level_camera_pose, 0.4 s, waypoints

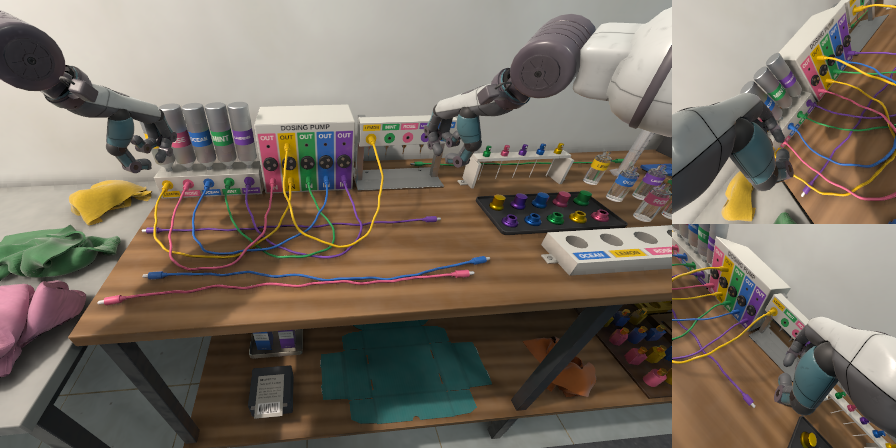R 229 292 596, -2 100 9, -41 -9 91, 5, tips 24 40 133, 27 76 135, 9 54 93. L -367 289 560, -4 100 3, -34 1 -94, 4, tips 24 -41 133, 27 -76 135, 9 -54 93. Base. Head -5 38. Camera 1247, 0 62 79, 100 0 0
R557573399498600509459491591005t500500500i500500500m500500500 L408572390496600503466501406004t500500500i500500500m500500500 B500500500 E500500

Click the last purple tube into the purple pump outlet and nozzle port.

R561583397500600502484498599005t500501500 L394583386499600501492501400004
